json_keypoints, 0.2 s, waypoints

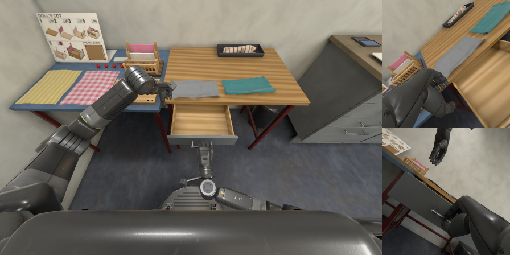R 370 -46 726, 72 3 -70, 70 1 72, 0, tips 15 39 123, 18 54 125, 4 53 124, -12 55 121, -28 54 109. L 540 119 897, -2 -7 -100, -98 20 0, 44, tips 15 -17 124, 21 -76 125, 4 -76 126, -13 -77 121, -28 -78 109. Base. Head 0 54. Camera 90 2 1358, 54 0 -84, 0 -100 0
{"right": {"points": [283.5, -49.2, 810.0, 362.5, -46.0, 719.2, 376.5, -45.7, 733.6], "thumb": [15.3, 39.2, 123.3], "index": [17.5, 54.3, 125.3], "middle": [3.9, 53.1, 124.4], "ring": [-12.5, 55.1, 120.8], "little": [-28.3, 54.3, 109.4]}, "left": {"points": [541.9, 127.8, 1016.6, 508.7, 125.5, 897.0, 571.2, 112.5, 896.9], "thumb": [15.3, -17.3, 124.5], "index": [21.1, -76.3, 125.1], "middle": [3.8, -76.1, 125.7], "ring": [-12.6, -77.0, 121.4], "little": [-28.0, -78.2, 109.2]}, "base": [0.0, 0.0, 0.000], "head": [0.000, 0.949]}

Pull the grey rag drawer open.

{"right": {"points": [269.1, -51.1, 811.9, 348.3, -47.0, 721.3, 362.2, -47.0, 735.7], "thumb": [15.6, 63.4, 112.3], "index": [19.8, 35.2, 116.9], "middle": [3.9, 48.1, 122.4], "ring": [-11.8, 50.3, 118.3], "little": [-30.3, 49.3, 108.4]}, "left": {"points": [541.2, 127.5, 1017.0, 508.1, 125.3, 897.3, 570.7, 112.2, 897.3], "thumb": [15.3, -17.6, 124.3], "index": [20.4, -76.5, 125.0], "middle": [3.8, -76.5, 126.5], "ring": [-12.7, -77.1, 121.2], "little": [-27.9, -78.4, 109.2]}}
